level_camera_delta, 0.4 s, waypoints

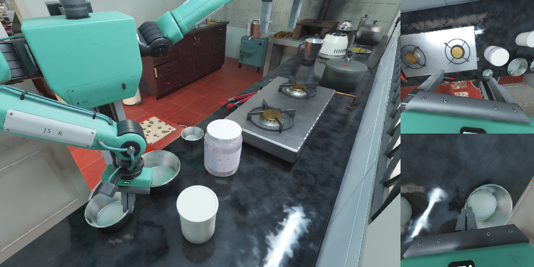R -196 487 314, -17 97 -18, -98 -17 -2, 2. L 221 113 645, 0 100 0, -83 0 -56, 110. Camera 1397, 0 61 79, 100 1 0

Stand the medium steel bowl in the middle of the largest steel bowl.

R518423528500500499498 L499501500500500500500
